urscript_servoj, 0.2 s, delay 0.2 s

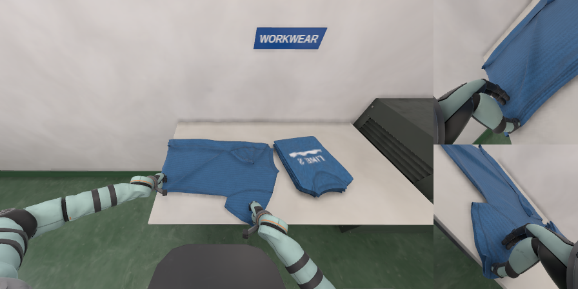R joints -14 19 -32 119 9 -76 58, 297 -156 15, 0 0 -100, 100 1 0, 39, tips 12 14 104, 18 65 105, 4 64 105. L joints 32 57 -66 99 29 -55 90, 438 268 16, 0 -1 -100, -100 -1 0, 38, tips 12 -14 104, 18 -65 105, 4 -64 105. Torso joints 357. Base. Head 0 45. Camera 88 1 689, 69 0 -73, 0 -100 0
servoj([-0.2424, 0.3388, -0.5645, 2.0763, 0.1485, -1.3282, 1.0123]) # right
rq_move(133) # right
set_thumb([0.012, 0.014, 0.104]) # right
set_index([0.018, 0.065, 0.105]) # right
set_middle([0.004, 0.064, 0.105]) # right
servoj([0.5504, 0.9878, -1.1559, 1.7287, 0.5129, -0.9652, 1.5674]) # left
rq_move(135) # left
set_thumb([0.012, -0.014, 0.104]) # left
set_index([0.018, -0.065, 0.105]) # left
set_middle([0.004, -0.064, 0.105]) # left
set_torso([0.357])
set_base([0.000, 0.000, 0.0000])
set_head([-0.0017, 0.7838])

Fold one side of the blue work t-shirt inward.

servoj([-0.2432, 0.3399, -0.5651, 2.0739, 0.1467, -1.3231, 1.0123]) # right
rq_move(135) # right
servoj([0.5471, 0.9832, -1.1559, 1.7239, 0.5063, -0.9638, 1.5691]) # left
set_head([-0.0017, 0.7819])
